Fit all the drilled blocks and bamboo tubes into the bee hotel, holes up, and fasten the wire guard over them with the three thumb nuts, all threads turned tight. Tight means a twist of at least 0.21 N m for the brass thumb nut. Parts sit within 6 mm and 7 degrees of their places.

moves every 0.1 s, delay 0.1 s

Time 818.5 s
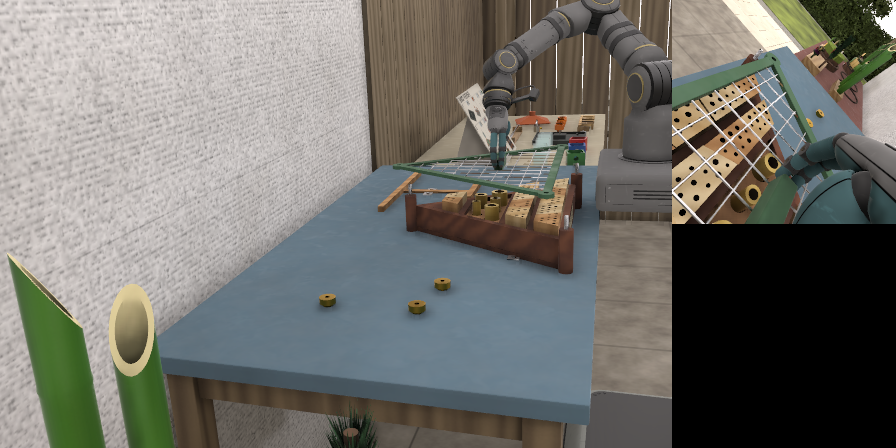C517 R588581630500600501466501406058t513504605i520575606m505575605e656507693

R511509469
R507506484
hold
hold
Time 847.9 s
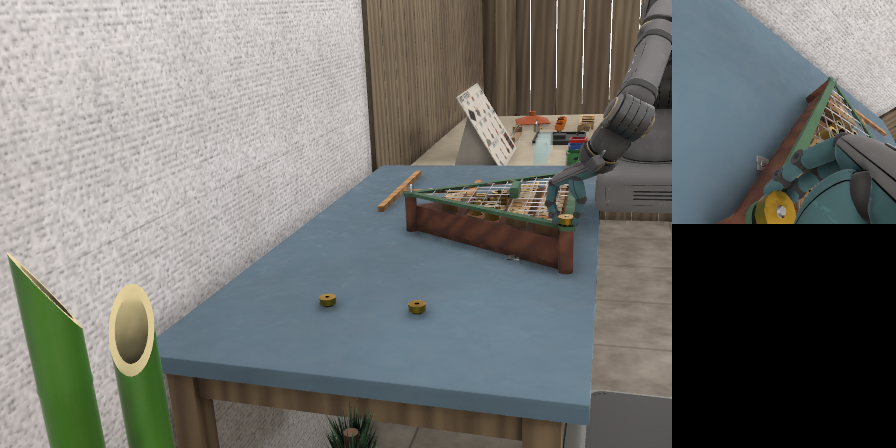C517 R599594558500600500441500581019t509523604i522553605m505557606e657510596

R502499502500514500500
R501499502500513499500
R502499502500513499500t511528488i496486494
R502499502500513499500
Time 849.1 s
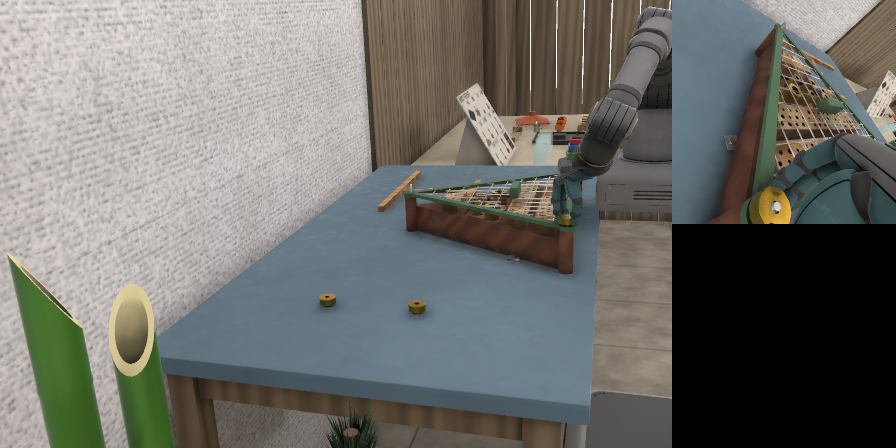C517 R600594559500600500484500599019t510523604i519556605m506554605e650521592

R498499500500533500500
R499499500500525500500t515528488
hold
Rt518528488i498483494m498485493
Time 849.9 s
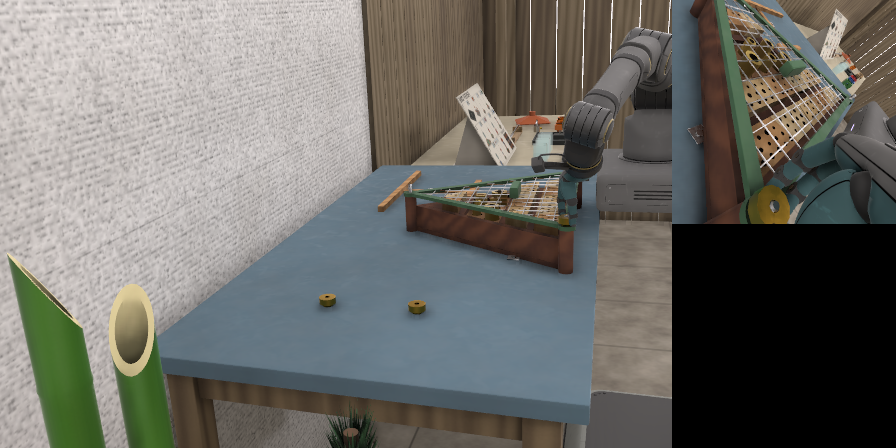C517 R601595559500600501518499598016t509525604i522556605m504551604e645527592

hold
hold
R496499502t514527488i497480492m500495498
Rm500498500
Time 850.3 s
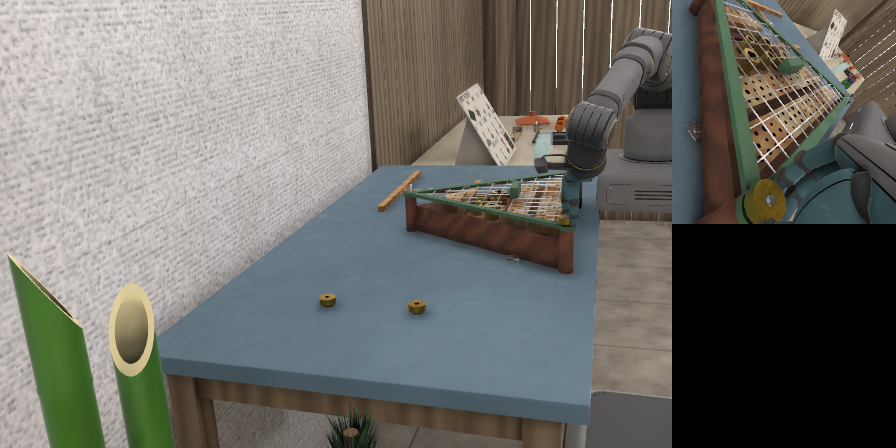C517 R602595558501600501517499598013t513526604i519557605m505546602e646527591

Rt511524490i498481493
Rt506511497i499491498m500499500
Rt500499500i501500500m500500499
Ri500501500m500501499
Rt501499500i500502500m500502500
Rt502499500i500502500m500502500
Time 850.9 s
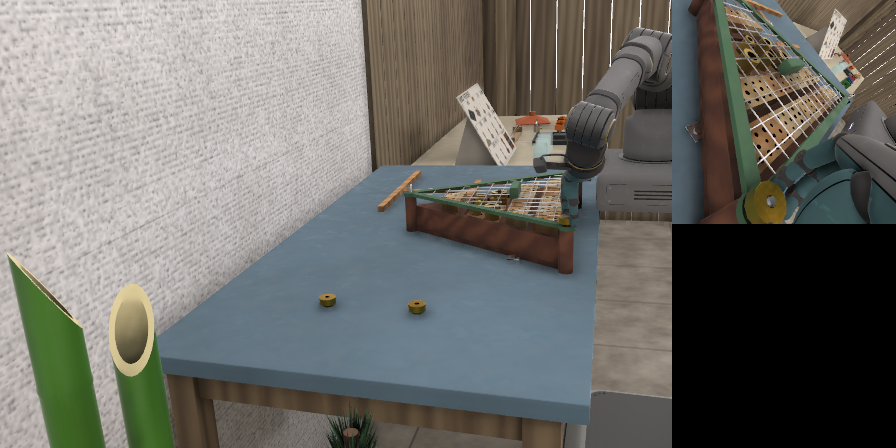C517 R602595558501600501518499598017t511523604i519559606m505548602e645527591

Rt502497500i500504500m500504500
Rt502490500i500509500m501514502
Rt502489499i501506499m501517502
Rt501491500i501502500m501517502
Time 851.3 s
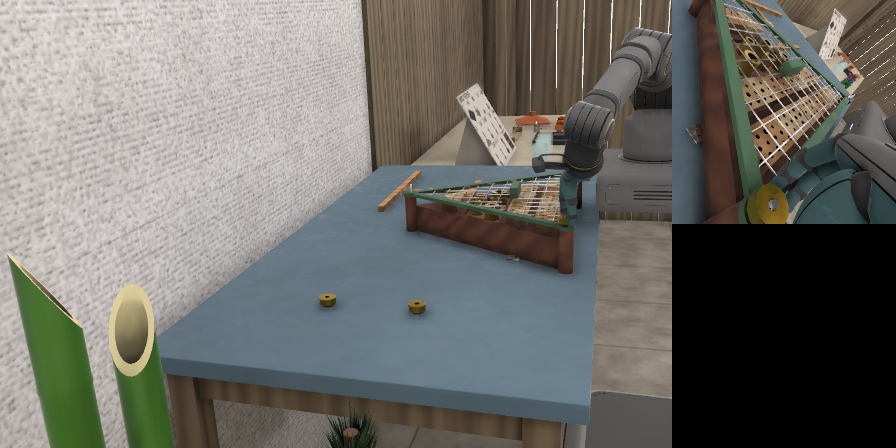C517 R601594559500600501518499598030t513518604i519565606m505556603e645527592

Rt500498500m500507501
Rm500500501
Ri500499500
R499499502499487500500
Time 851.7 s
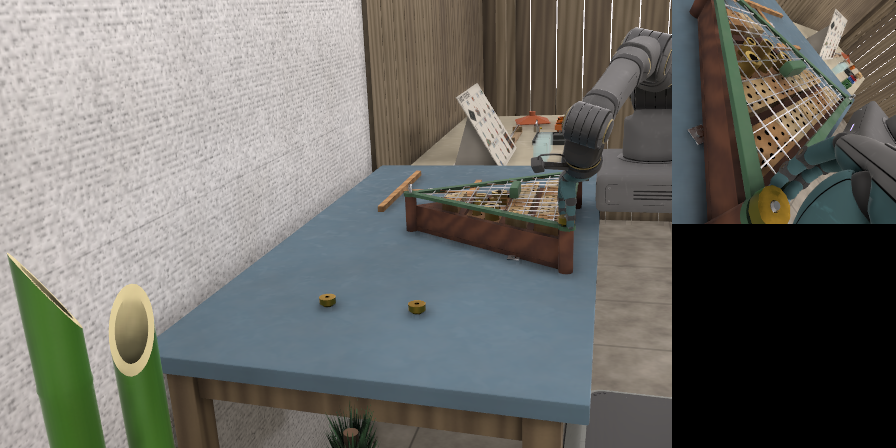C517 R601595559500600501518499598040t513513604i520565606m505566605e645527592

R497499502499468500500
R497498501499450500500
R498498501499440500500
R499498501500436500500
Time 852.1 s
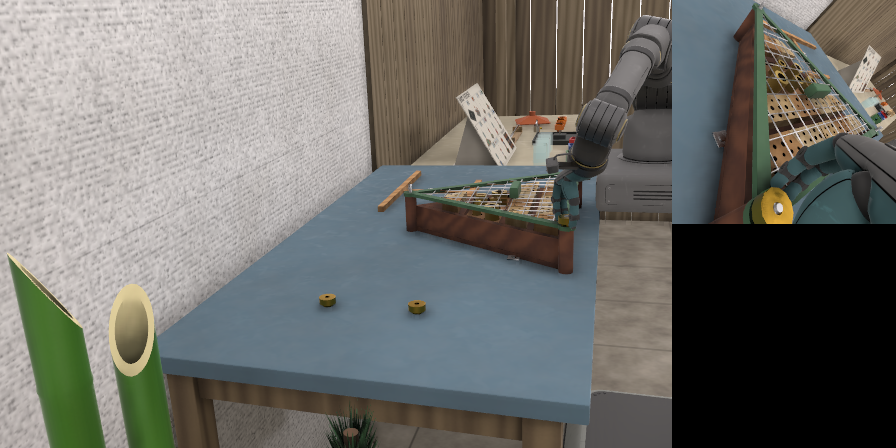C517 R600595559500600500486500599039t513513604i520565606m505565605e649522592

R500499501500434500500
R501499501500434500500
R501500501500434500500
R501500501500434500500
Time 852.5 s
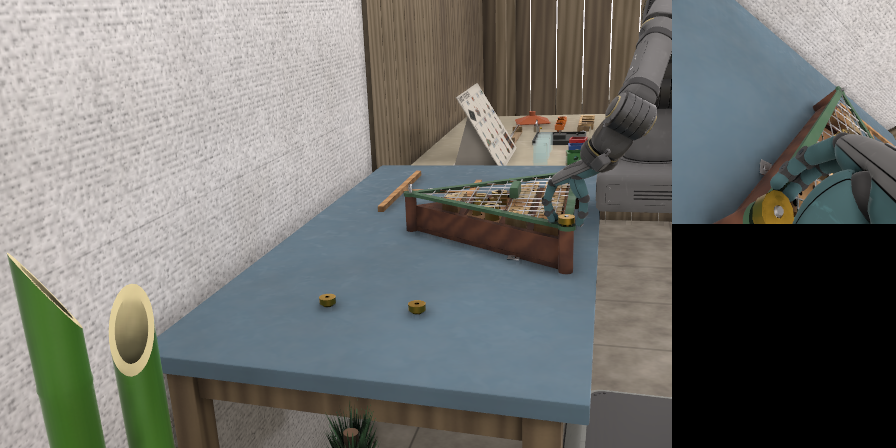C517 R599594559500600500421500561039t513513604i520565606m505565605e660505600

R501500501500435500500
R502500501500448500500
R502500502500467500500
R502500501
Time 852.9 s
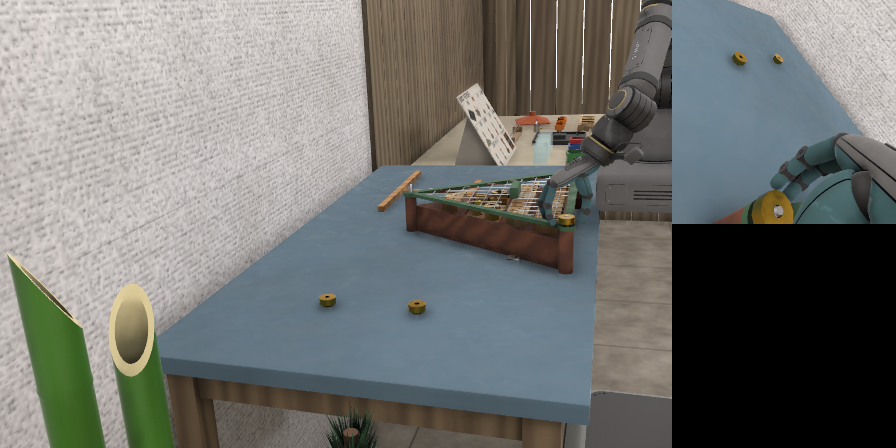C517 R600594559500600501400500510039t513513604i520565606m505565605e662498607

hold
hold
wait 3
R499499501
R498499501
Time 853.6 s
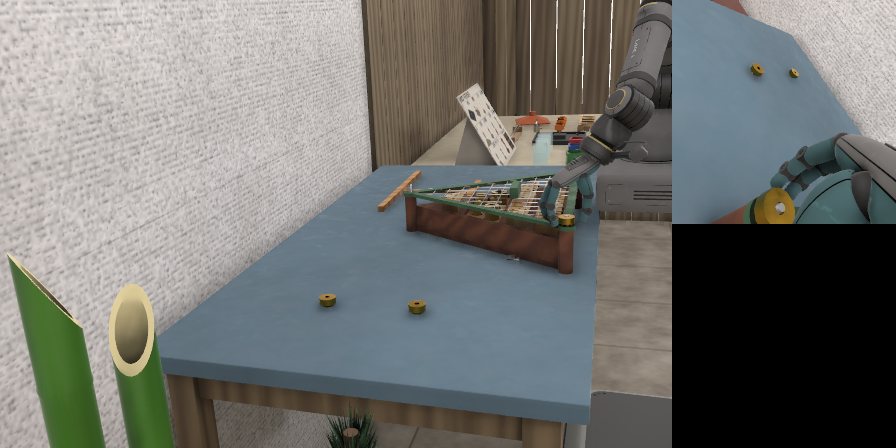C517 R600594559500600501400500501039t513513604i520565606m505565605e662496609

hold
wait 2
Ri500498500m500499500
Rt499505500i500494500m500495500
hold
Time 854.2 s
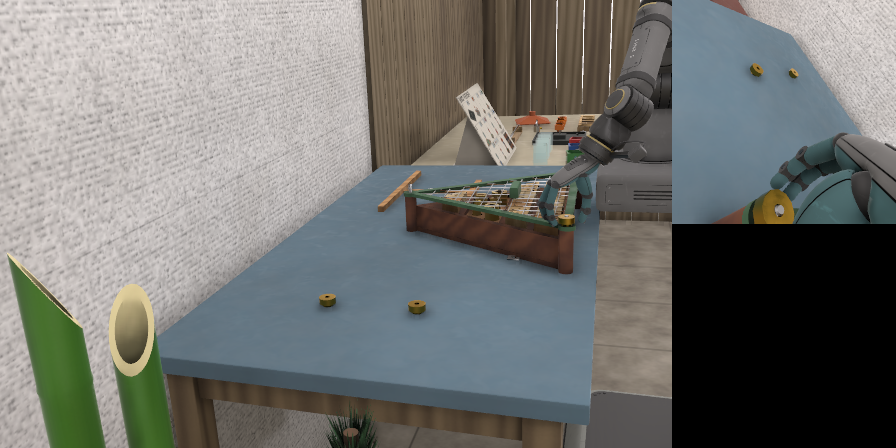C517 R600594559500600501400500501038t513513604i520564606m505565605e662496609

Ri500494500m500495500
Rt500504500i500494500m500495500
Rt500504500i500494500m500495500
Rt500504500i500498500m500495500
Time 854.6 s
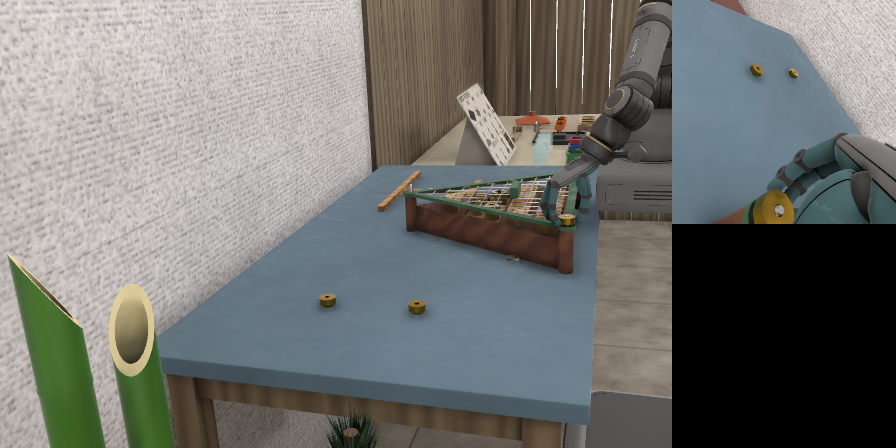C517 R600594559500600501400500501026t512519604i520557606m505558605e662496609

Rt500501500i500497499m500499500
Rt501513497i499491497m500494497
Rt502524492i498485495m499488495
Rt503527490i497484495m499487494
R500499501499507500500t503528489i497483494m499486494
R500499502499518500500t502529488i497482494m500485494
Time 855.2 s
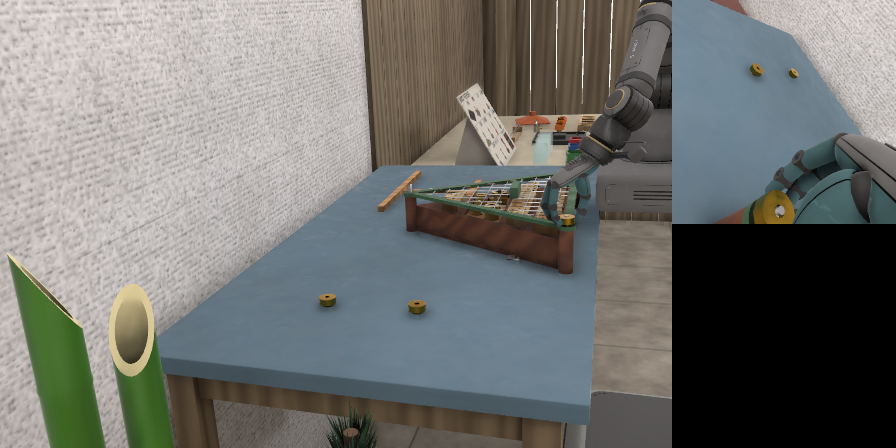C517 R600594558500600500400500502021t513522604i520555605m505556605e662497609

R500499502500528500500
R500499502500534500500t503529488
R500499502500536499500m499484493
R501499503500537499500
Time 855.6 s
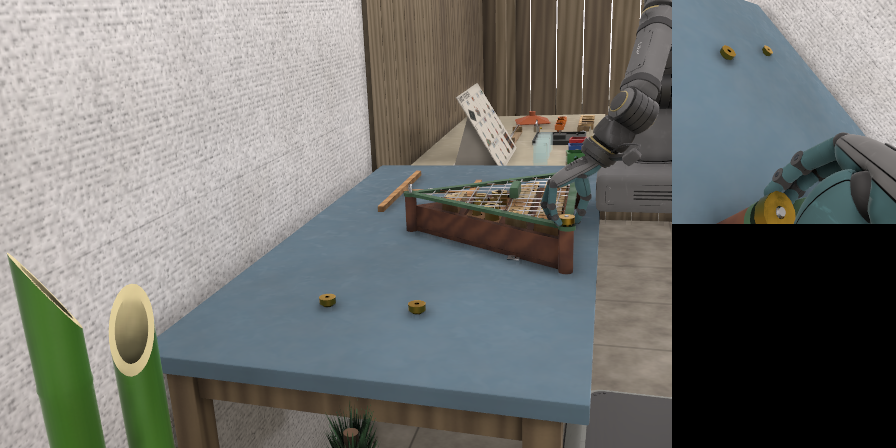C517 R599594558500600500404500528019t510522604i521553605m506556605e662499606

R501499503500537499500
R502499504500537500500t510529488i497486494
R502500504501532500500
R503499505501526500500t514529488m499481491
